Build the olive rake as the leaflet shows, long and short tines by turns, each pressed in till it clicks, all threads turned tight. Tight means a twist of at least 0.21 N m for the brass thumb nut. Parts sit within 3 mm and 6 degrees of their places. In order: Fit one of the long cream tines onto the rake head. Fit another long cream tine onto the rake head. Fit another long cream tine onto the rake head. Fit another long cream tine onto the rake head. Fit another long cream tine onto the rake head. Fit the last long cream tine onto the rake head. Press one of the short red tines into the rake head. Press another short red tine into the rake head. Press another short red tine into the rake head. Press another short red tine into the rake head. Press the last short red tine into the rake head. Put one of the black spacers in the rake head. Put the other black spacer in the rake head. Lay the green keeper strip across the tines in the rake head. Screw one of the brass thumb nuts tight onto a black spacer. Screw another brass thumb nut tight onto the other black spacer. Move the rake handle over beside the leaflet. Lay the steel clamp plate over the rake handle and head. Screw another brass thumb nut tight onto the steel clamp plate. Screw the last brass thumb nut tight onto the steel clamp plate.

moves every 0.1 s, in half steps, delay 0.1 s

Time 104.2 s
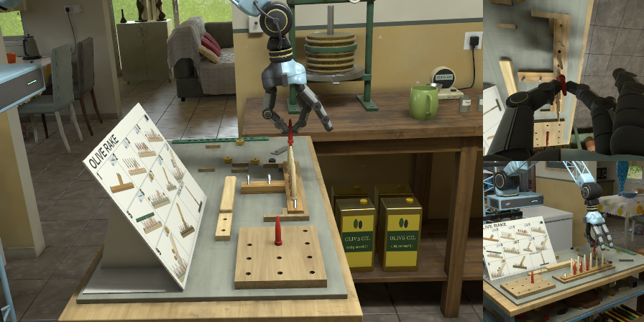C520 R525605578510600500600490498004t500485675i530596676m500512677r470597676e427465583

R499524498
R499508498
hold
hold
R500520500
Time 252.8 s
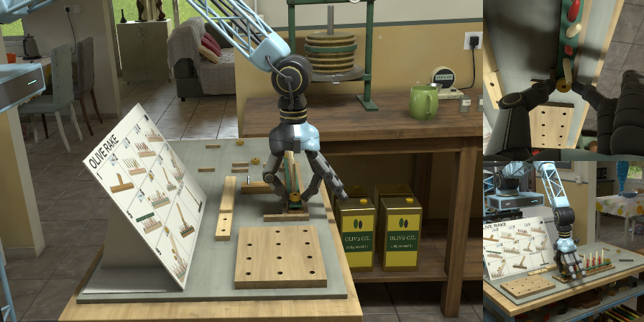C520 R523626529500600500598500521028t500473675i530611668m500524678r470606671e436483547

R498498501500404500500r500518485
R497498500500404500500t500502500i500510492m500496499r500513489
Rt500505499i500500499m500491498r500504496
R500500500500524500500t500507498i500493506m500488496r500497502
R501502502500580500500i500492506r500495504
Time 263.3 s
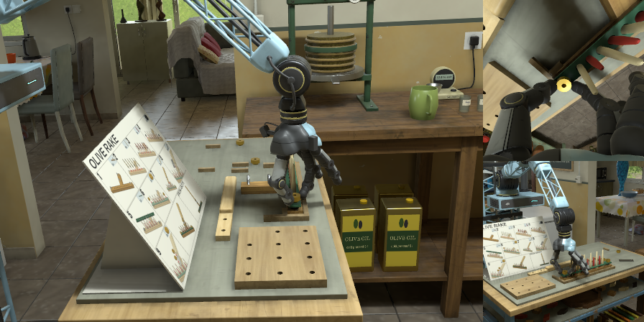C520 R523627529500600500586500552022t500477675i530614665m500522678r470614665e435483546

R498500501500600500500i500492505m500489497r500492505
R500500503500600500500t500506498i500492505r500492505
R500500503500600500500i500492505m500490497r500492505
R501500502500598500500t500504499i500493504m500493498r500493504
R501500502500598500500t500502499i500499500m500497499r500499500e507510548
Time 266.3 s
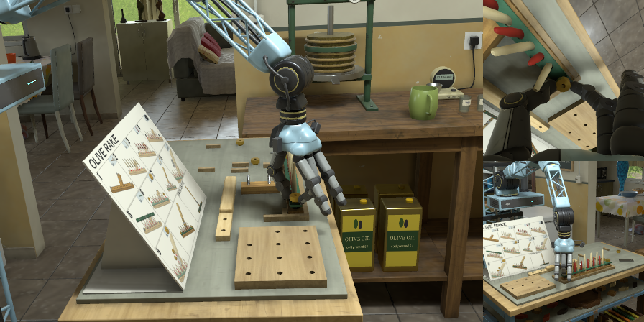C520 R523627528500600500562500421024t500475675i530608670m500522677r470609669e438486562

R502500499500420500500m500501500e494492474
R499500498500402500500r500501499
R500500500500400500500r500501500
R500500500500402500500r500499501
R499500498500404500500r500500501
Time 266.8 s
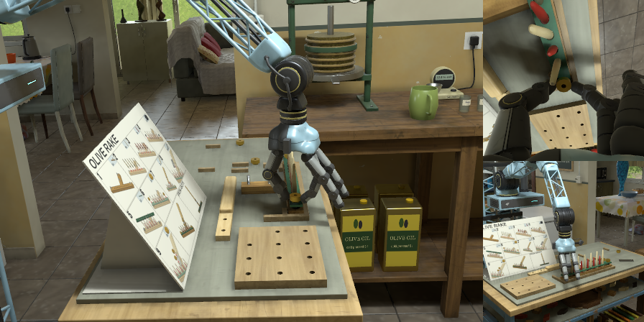C520 R523627529500600500599500484026t500474675i530609669m500524677r470610669e437484553

R498500501500404500500
R500500500500402500500t500499501i500508495m500502501r500508494
R499500498500402500500i500516488m500501501r500515487
R497500500500404500500t500502499i500512491m500496499r500514489
R497500500500448500500t500506498i500501499m500490497r500507494
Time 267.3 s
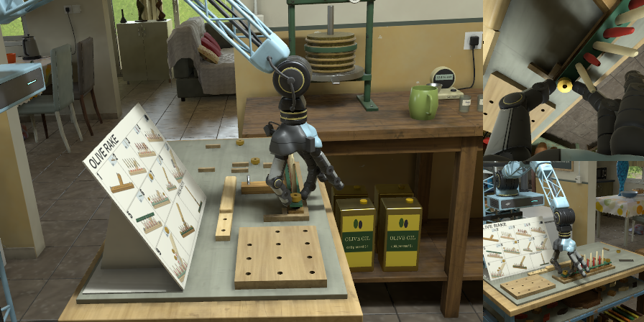C520 R523627529500600500572500569030t500474676i530618662m500527678r470614666e435483541

R498500501500524500500t500507498i500493506m500486496r500498501
R494500502501580502500r500492506
R496500501501598502500i500492506r500492506
R498500501500600500500t500505499i500493505m500489497r500492505
R500500500500600500500r500492505
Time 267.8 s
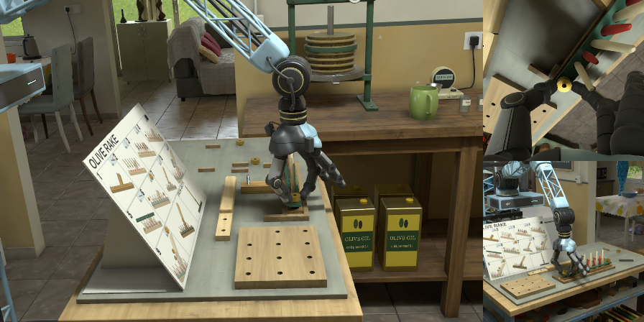C520 R523627528500600500594500535022t500478675i530613667m500523677r470612667e436483548

R500498500500600500500t500506498i500495503r500492505
R501500502500598500500i500496503r500492505e507506548
R501500502500596500500t500505499i500498501m500494498r500495503
R502500503502596499500t500501500i500501499m500499500r500502499
R503500500502590499500t500499500i500503498m500500499r500505497
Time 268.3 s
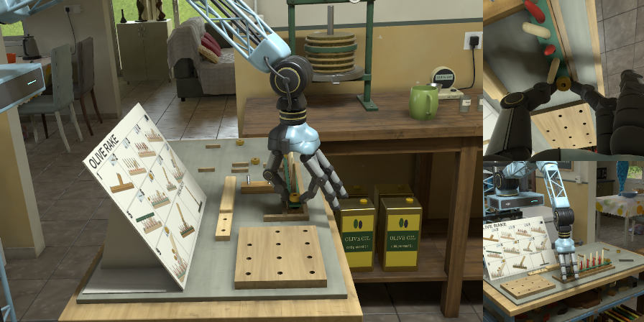C520 R523627528500600500584500446023t500476675i530606671m500523678r470602673e437485559

R503500500500558500500i500503498m500500499
Rt500500499r500503498
R503500500500502500500m500500499
Rt500501499
R501500502500492500500
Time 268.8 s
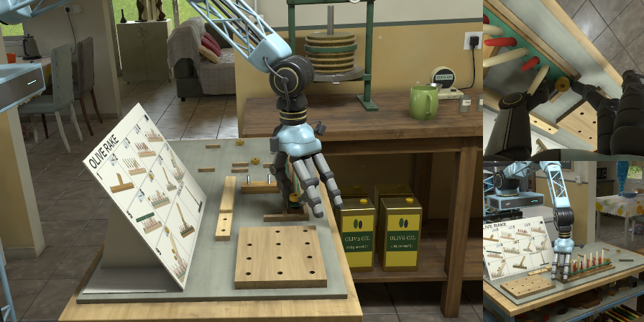C520 R523627528500600500561500420028t500473675i530609669m500525677r470607670e438486562

R501500502500458500500t500502499m500499500
R502498503500422500500
R501498502499406498500m500499501
R500498500499404498500t500502500
R500500500500404500500
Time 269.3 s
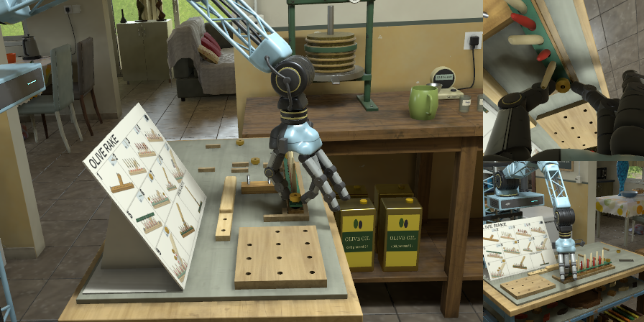C520 R523627529500600500594500466027t500474675i530609669m500524677r470607670e437484555

R499500498498402501500e495498465
R499500498498402501500
R498500501500404500500t500499501i500504497r500507495
R499500498500404500500i500515488r500517487
R499500498500404500500t500502500i500513490m500495499r500515489
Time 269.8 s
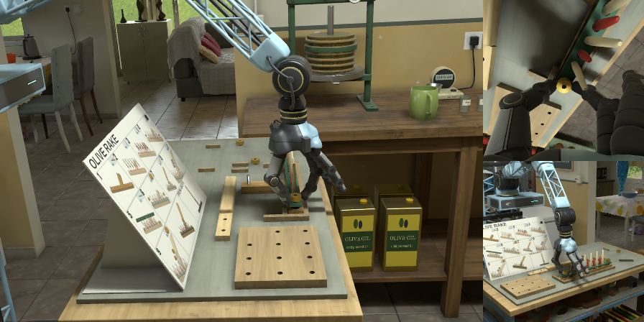C520 R523627529500600500584500555027t500475675i530611668m500525678r470610668e435483544

Rt500505499i500503497m500489497r500503497
R497500502501524502500t500507498i500492506m500485495r500492506
R494502502501580502500i500492506r500492506
R497502502501598502500i500492506r500492506
R497500502501602502500t500506498i500492505r500492505
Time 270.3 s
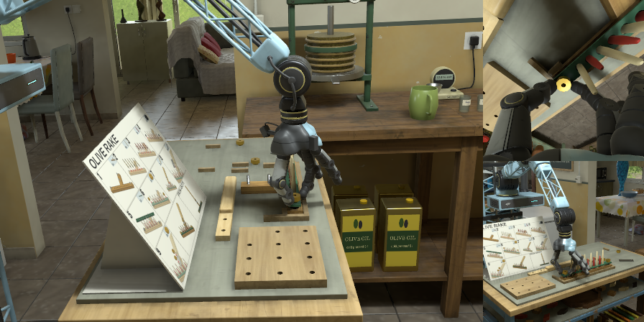C520 R524627529500600500585500552022t500477675i530614666m500522677r470614665e436484546

R498500504500602500500i500492505m500490497r500492505
R500500503500600500500i500492505r500492505e508504552
R501500504502600499500i500492505r500492505
R504500505502600499500t500505499i500493504m500492498r500493504
R502500506500600500500t500502499i500499500m500497499r500499500
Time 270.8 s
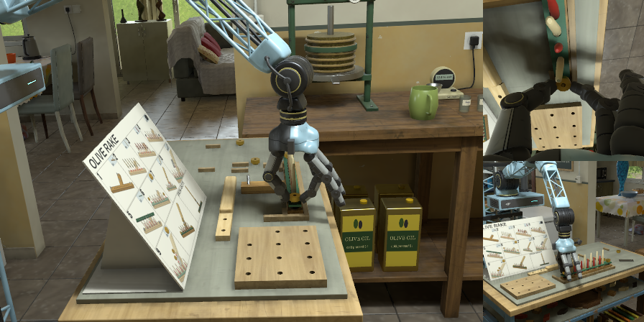C520 R523627528500600500593500463021t500477675i530602673m500521677r470603673e437485557

R502500506500602500500t500501500i500505497m500499500r500505497
R505500506500558500500t500500499m500499499
R503500500500478500500t500501499m500498499
R504500502500424500500t500501499m500498499
R500500500500406500500t500500499m500500499
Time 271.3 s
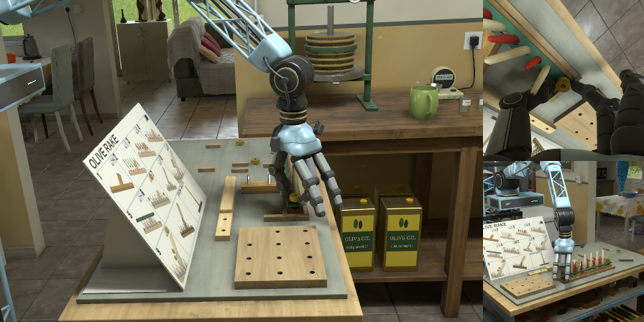C520 R523627529500600500576500435026t500474675i530606671m500524678r470606671e438485560

R500498500500402500500
R499498498500402500500
R499500498500404500500
R500500500500404500500t500499500i500506496r500506496
R500500500500404500500t500498501i500519486m500501501r500519486
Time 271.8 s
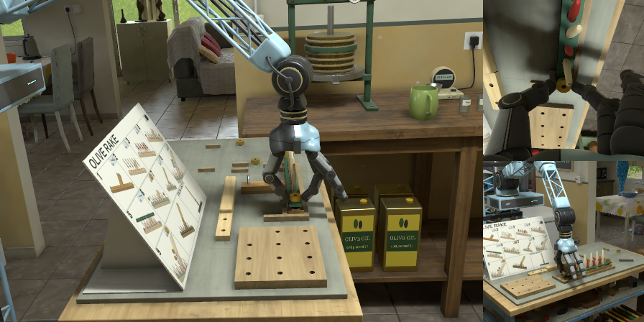C520 R523627529500600500598500521027t500474675i530606671m500524677r470606670e436484548

R499500498500404500500t500502501m500502501r500518487
R497500500500404500500t500500501i500512491m500498500r500512491
Rt500504499i500499501m500492497r500498501
R498500501500524500500t500506498i500493506m500486496r500493506
R497500502501580502500i500492507r500492506
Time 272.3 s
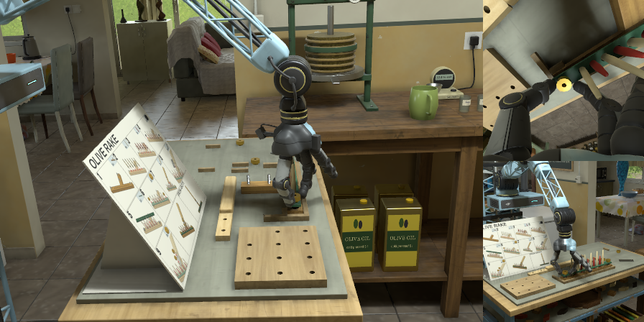C520 R524627529500600500564500577029t500475675i530622659m500527678r470621660e435484542

R497500502501598502500i500492506r500492506
R498500501500600500500t500506499i500492506m500490497r500492506e509500549
R498500501500600500500i500493505r500492505
R499500506502600499500r500492505
R501500504502600499500t500507498r500492505
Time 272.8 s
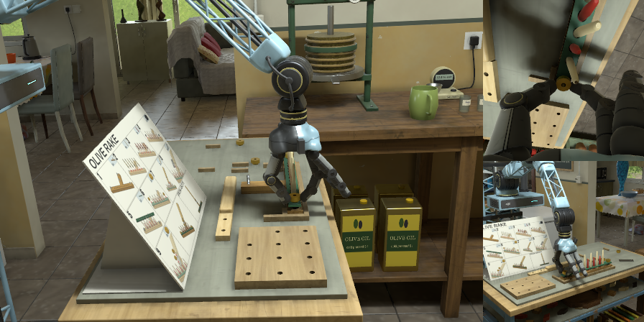C520 R523627529500600500600500499022t500476675i530608670m500521677r470609669e437484553

R503498500500598500500t500505498i500501499m500494498r500496503
R503498500500598500500t500501500m500498500r500502499
R503500500500592500500t500499500m500501500r500505497
R500500500500558500500
Rt500501499m500498499
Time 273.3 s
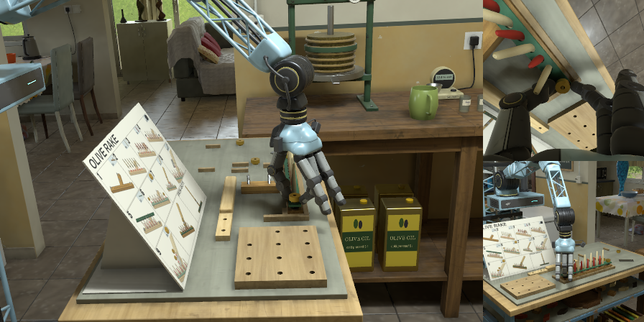C520 R523627529500600500564500423028t500473676i530604673m500524678r470608670e438486562

Rt500501499m500499499
Ri500505497
R504498502500494500500m500498499
R503498500500462500500t500502499
R503498500500426500500
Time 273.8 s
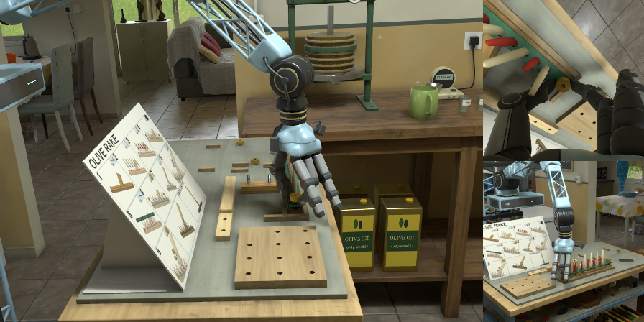C520 R523627529500600500565500424029t500472676i530607671m500524677r470609669e438486561

R499498498500410500500e495492468
R499500498500408500500t500501500
R498500501500408500500i500502499m500501500r500502499
R500500500500410500500
R500500500500410500500r500501499
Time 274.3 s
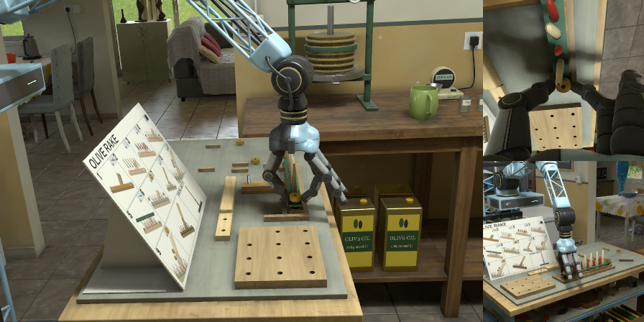C520 R523627529500600500600500497027t500474675i530608670m500523677r470611668e436484552

R500500500500410500500
R498500501500408500500m500499500
R497500500500414500500
R499500498500448500500t500499500i500507495r500505496
hold
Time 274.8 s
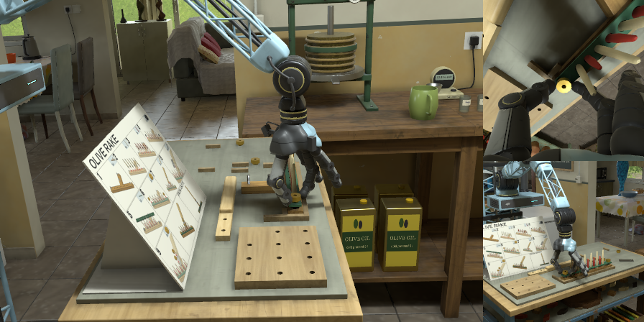C520 R523627529500600500571500571029t500474675i530608670m500526678r470611668e435483542

R497500502500498500500r500504497
Rt500501500i500513489m500500501r500511491
Rt500504500m500501500
hold
hold
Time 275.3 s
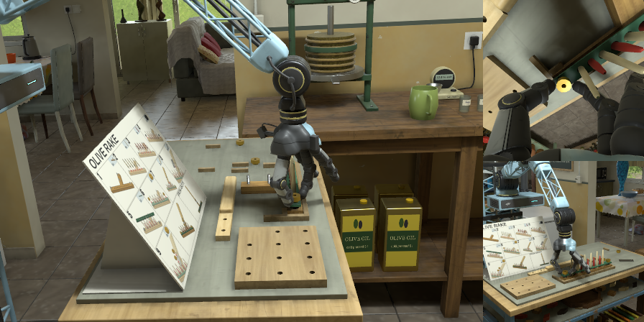C520 R523627529500600500568500573030t500475675i530620661m500528679r470623658e435483542

R500500500t500499500m500497499r500501499
Rt500506498i500502498m500486496r500497503
Rt500516494i500498501m500471489r500495504
Rt500526488i500495504m500458479r500493506
Rt500528487i500493505m500456477r500492506
Ri500495504r500492506
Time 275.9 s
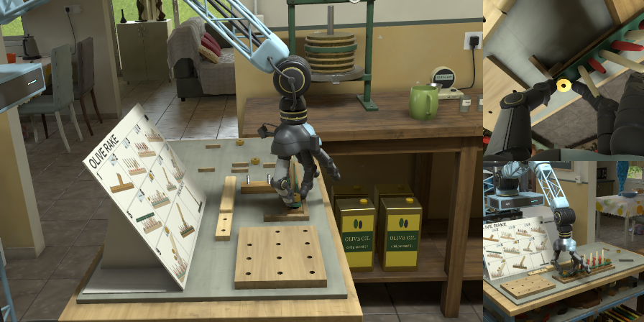C520 R524627529501600500569500572022t500478674i530615665m500523678r470619661e435483542

R494500505500504503500t500525488i500496503r500492506
R494500505501530502500i500499501r500492505
R495500507501552502500i500499501r500492505
R495500509501540502500m500462479r500492505
Rr500492505
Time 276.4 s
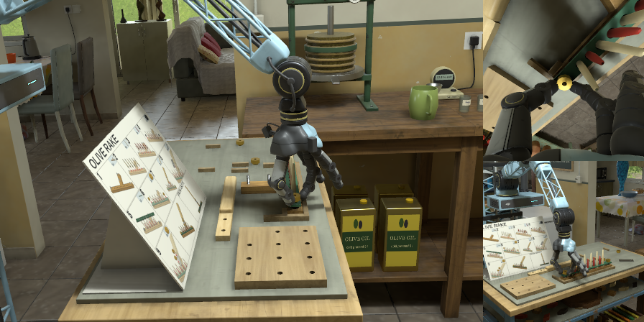C520 R524627528501600499585500553018t500479674i530609670m500520676r470607669e435484545

Rm500463480r500492505
Rr500491504
Rt500518492i500501499m500471486r500495502
Rt500506498i500501500m500490497r500502499
Rt500499500m500500501r500506497
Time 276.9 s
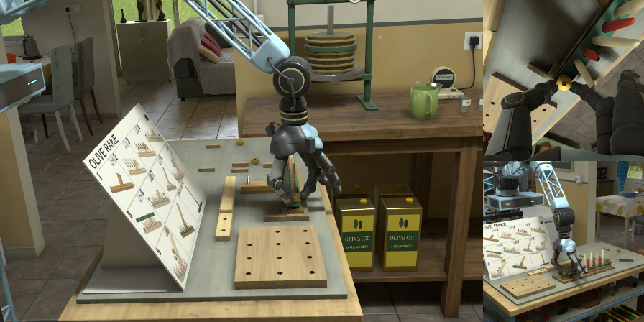C520 R524627528500600500586500551018t500479674i530606672m500520676r470596675e435484545

Ri500502499m500501500
hold
Rt500500499i500499501m500500499
Rt500500499i500499500m500500499
hold
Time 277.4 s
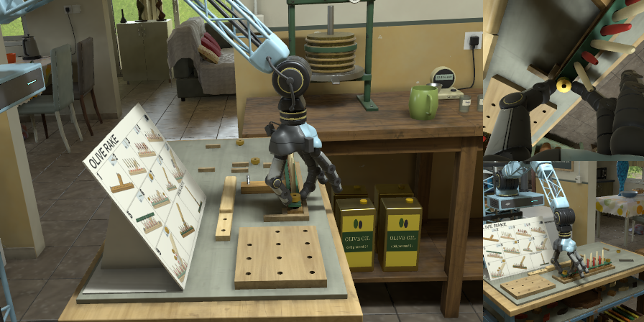C520 R523627529500600500586500551024t500476675i530607671m500523677r470602672e435483546

Rm500500499
hold
hold
R501498502500482500500t500502499
R501498502500468500500t500497501i500523483m500503502r500522484
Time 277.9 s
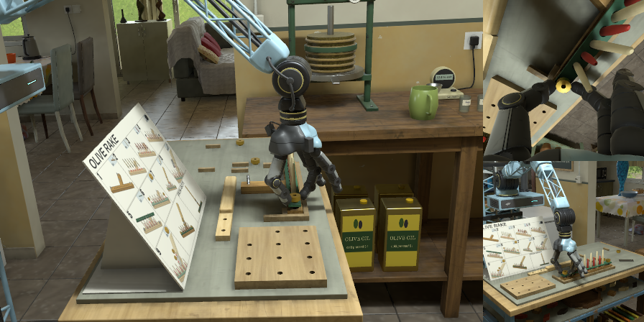C520 R523627529500600500585500552025t500475674i530601675m500523676r470602672e435483545

R501498502500476500500i500524482m500500502
Rt500497502m500499502
Rm500497501r500508494
Rm500496501
Rt500499500m500495500
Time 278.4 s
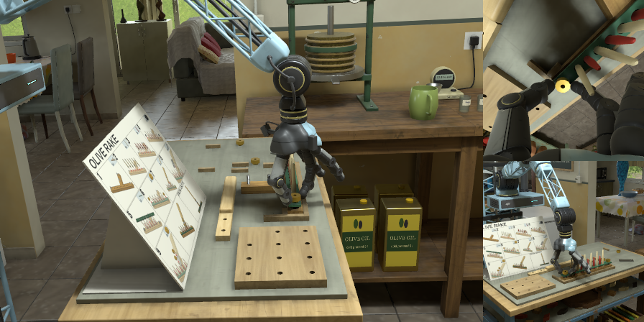C520 R524627530500600500577500564028t500471676i530621661m500522678r470625656e435483544

Rm500495500
Rt500506498i500503497m500491497r500499501
Rt500519494i500500499m500473488r500494505
Rt500530487i500497503m500458475r500493506
R497502500498506501500t500532485i500494505m500454471r500493506
R497500500500530500500t500531485i500494505m500453471r500492506
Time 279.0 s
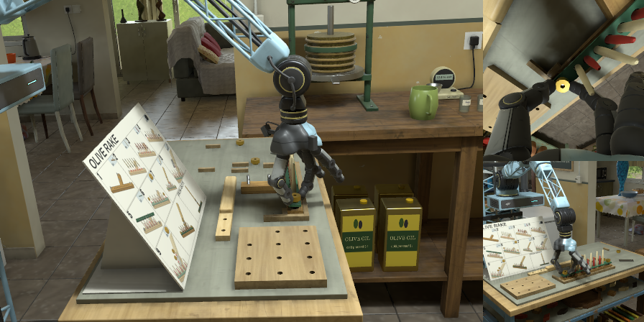C520 R524627530500600500578500562020t500475675i530617664m500519677r470619662e435484544

R498500501500554500500i500493505m500454472r500492506
R498500501500542500500t500530486i500494504r500492506
Ri500496503r500492505
Ri500495503r500492505
Rr500492505
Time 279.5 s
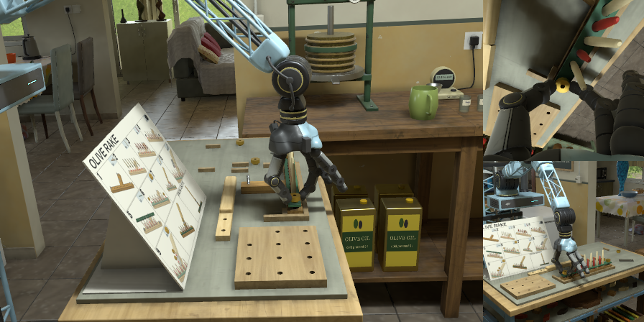C520 R523627529501600500592500540019t500476674i530609670m500518677r470607670e436483547

R500500500500504500500i500498501r500492505
R500500500501522502500i500497501r500492504
R500500500501538502500i500496502r500495502
R500500500498530501500
Ri500495503r500497501
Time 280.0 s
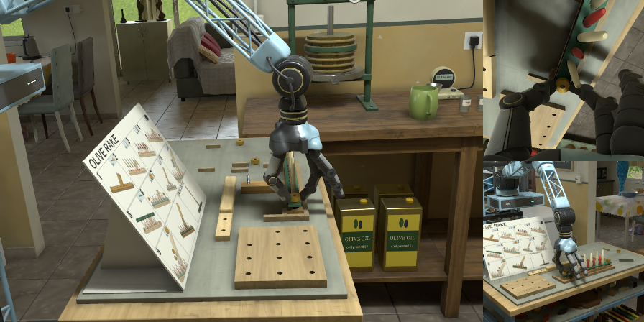C520 R523627529500600500597500523019t500476674i530603673m500518677r470598675e436484549

hold
hold
R500500500500522500500
R500500500500540500500
R500500500500532500500
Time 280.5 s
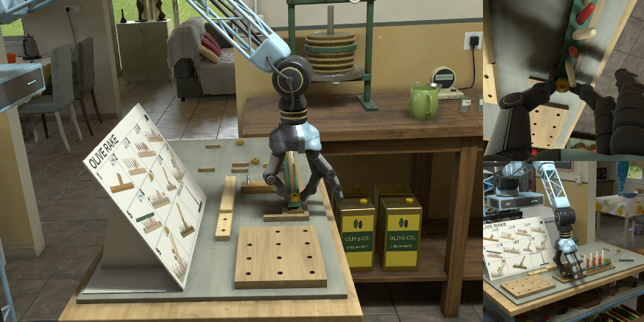C520 R523627529500600500600500508019t500476674i530599675m500518677r470595676e436484551

hold
hold
R500500500500522500500
R500500500500540500500
R501500502500532500500
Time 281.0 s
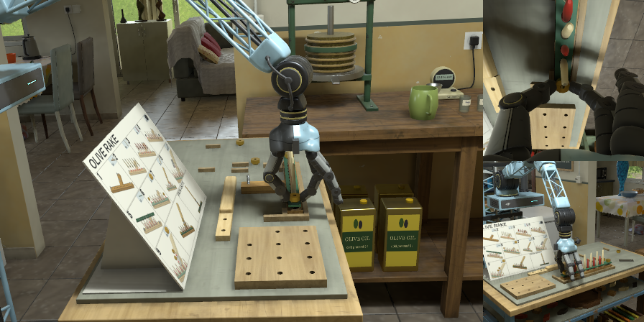C520 R523627529500600500599500489019t500476674i530599675m500518677r470595676e437484553

hold
hold
R500500500500522500500e504504517
R500500500500540500500
R501500502500532500500
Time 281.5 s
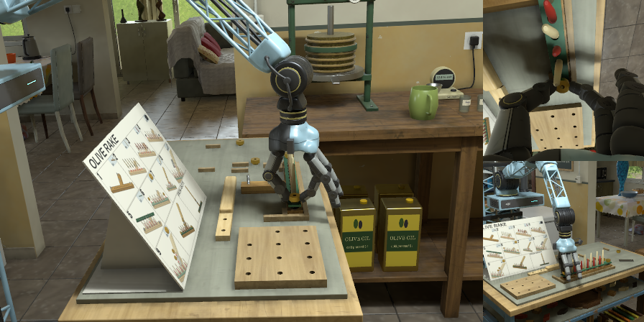C520 R523627529500600500596500471019t500476674i530599675m500518677r470595676e437484556

hold
hold
R500500500500516500500
R500500500501528502500
R500500500501522502500
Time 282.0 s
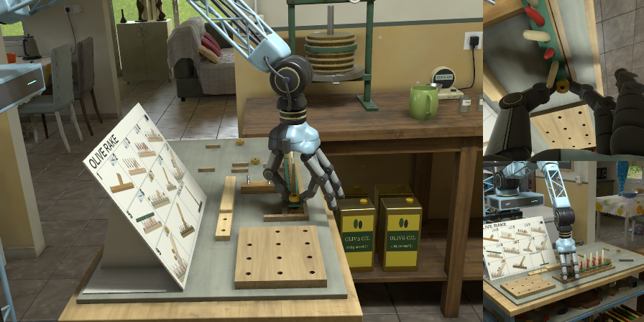C520 R523627529500600500591500458019t500476674i530599675m500518677r470595676e437485558

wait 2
Rt500523490m500464482
Rt500508497m500487495
Rt500499500m500500501
R500500500m500501500
hold
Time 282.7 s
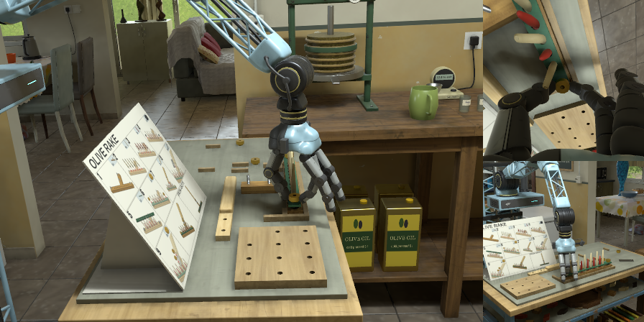C520 R523627529500600500589500455024t500473675i530599675m500520678r470595676e437485558

Rt500500499m500500499
Rt500499500m500501500
Rt500499500m500501500
Rt500499500
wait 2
Rt500498500m500501500
Rt500499500
Rt500499500i500503498m500502500r500504498
Rt500499500i500514491m500505500r500515492
R500488500t500496501i500520487m500507500r500517491
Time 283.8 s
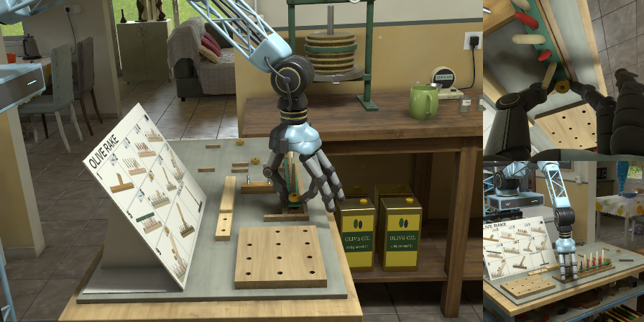C520 R523627529500600500589500454030t500471675i530602673m500524678r470599674e437485558

R500466500i500519487m500507500r500516490
R485450507500496500500t500497501i500514490r500516489
R458444518500486500500i500508493r500513490
R436450528500480500500
R421458532500476500500
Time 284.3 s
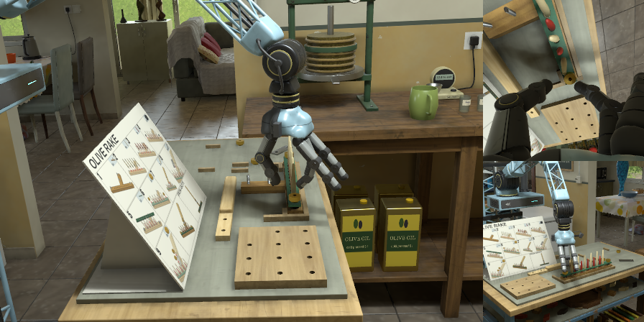C520 R516615533501600500592500462040t500467676i530623658m500531678r470623659e431471560

R415464535498472501500i500502499r500502498
R415466537498472501500
R415470537500470503500
R413476539500468503500r500503497
R422498531500472503500
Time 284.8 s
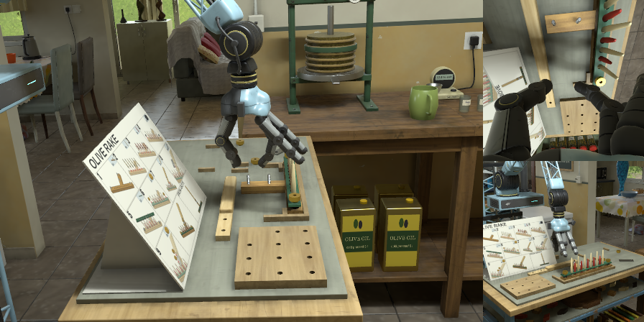C520 R492607542501600499599499489040t500467676i530625657m500531678r470622659e417450562

R439530526501482502500
R461556516501492502500r500504496
R481572508
R494566502
R498552501
